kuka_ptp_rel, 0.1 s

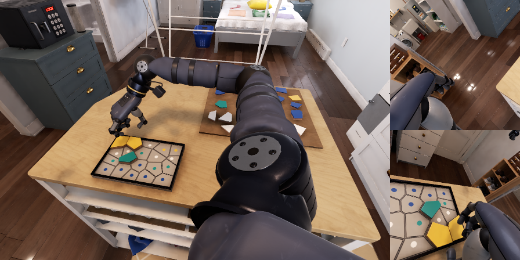R joints 61 75 -60 96 111 -68 -52, 492 -353 57, 0 0 -100, 39 92 0, 30, tips 16 16 107, 16 78 108, 6 43 74, -10 42 64, -21 39 59. L joints 94 12 -69 82 56 -97 63, 611 -8 232, 0 0 -100, -100 0 0, 96, tips 15 12 123, 21 -106 124, 4 -106 125, -13 -107 122, -28 -104 102. Torso joints 635. Base. Head -61 44. Camera 90 -72 496, 35 -63 -70, -88 -48 0

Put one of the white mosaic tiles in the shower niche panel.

R: PTP_REL {A1 0.01, A2 -0.07, A3 -0.01, A4 -0.08, A5 -0.02, A6 -0.03, A7 -0.01}
R: GRIP(30.2)
R: SET_ring({ring_x 0.0, ring_y -1.0, ring_z 1.0})
L: PTP_REL {A1 -0.02, A2 -0.02, A3 -0.01, A4 -0.09, A5 -0.01, A6 0.05, A7 -0.05}
